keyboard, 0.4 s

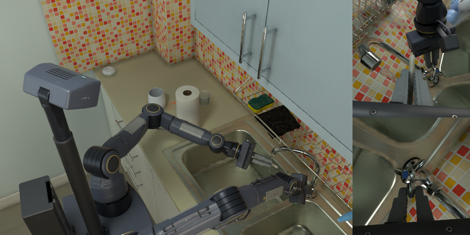R 477 1277 908, 60 72 33, 19 -54 82, 12. L 323 1183 987, 90 9 -43, -31 81 -49, 8. Base. Camera 1339, -3 68 73, 100 4 0

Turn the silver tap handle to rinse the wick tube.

R> x12 L> a5 f4 w10 x8
